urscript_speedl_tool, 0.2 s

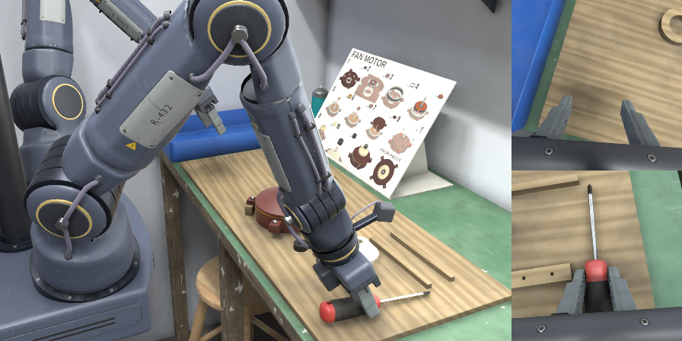R 172 539 690, 42 89 15, 34 0 -94, 27. L -106 429 1238, 39 88 26, 55 0 -84, 58. Base. Camera 568, 0 41 91, 100 0 0

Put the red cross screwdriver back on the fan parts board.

speedl(in_tool([0.000, 0.000, 0.000, 0.00, 0.00, 0.00]), a=5) # right
rq_move(254) # right
speedl(in_tool([-0.003, -0.002, 0.009, 0.00, 0.00, 0.00]), a=5) # left
rq_move(120) # left
set_base([0.000, 0.000, 0.00])
